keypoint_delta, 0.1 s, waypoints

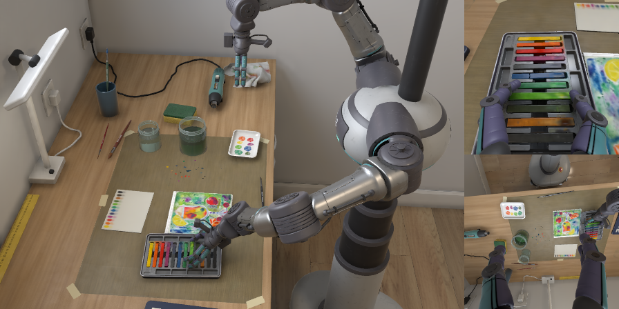R 25 717 1142, 0 100 0, -7 0 -100, 83, tips 0 -50 96, 8 49 97, -8 49 97. L -95 1059 870, -72 69 0, 8 7 99, 63, tips 0 39 96, 8 -30 98, -8 -42 96. Camera 1831, 0 65 76, 100 0 0

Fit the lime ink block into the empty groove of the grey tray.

R500500500 L500500499498499487500502516t500499500i500500500m500502500
